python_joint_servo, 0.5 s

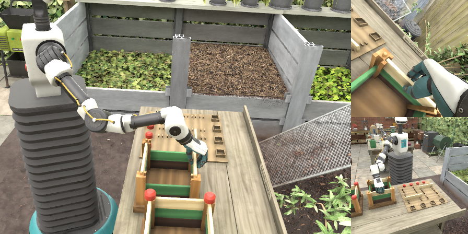R joints 34 47 64 45 -71 -10, 518 -603 169, -3 1 -100, 99 -15 -3, 10, tips 15 34 125, 22 60 126, 3 57 126, -13 53 121, -28 54 110. Torso joints 457. Base. Camera 55 -1558 1045, 30 79 -53, 94 -32 5
arm.servo_j([0.596, 0.822, 1.125, 0.786, -1.234, -0.183])
arm.gripper.move(0.010)
arm.move_thumb(0.015, 0.034, 0.125)
arm.move_index(0.022, 0.060, 0.126)
arm.move_middle(0.003, 0.057, 0.126)
arm.move_ring(-0.013, 0.053, 0.121)
arm.move_little(-0.028, 0.054, 0.110)
torso.move(0.457)
base.move(0.000, 0.000, 0.000)

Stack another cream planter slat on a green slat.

arm.servo_j([0.595, 0.822, 1.125, 0.785, -1.233, -0.183])
arm.gripper.move(0.030)
arm.move_thumb(0.015, 0.024, 0.124)
arm.move_index(0.021, 0.069, 0.126)
arm.move_middle(0.004, 0.069, 0.125)
arm.move_ring(-0.012, 0.068, 0.121)
arm.move_little(-0.027, 0.070, 0.109)
